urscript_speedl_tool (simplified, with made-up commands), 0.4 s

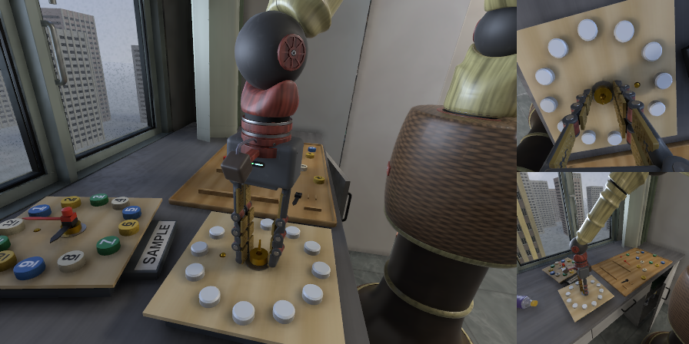R 16 267 323, 1 100 0, -93 1 36, 35. Base. Camera 334, 2 39 92, 100 -5 0

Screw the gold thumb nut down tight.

speedl(in_tool([-0.001, 0.001, 0.002, 0.00, -0.02, -1.96]), a=5)
rq_move(188)
set_base([0.000, 0.000, 0.000])
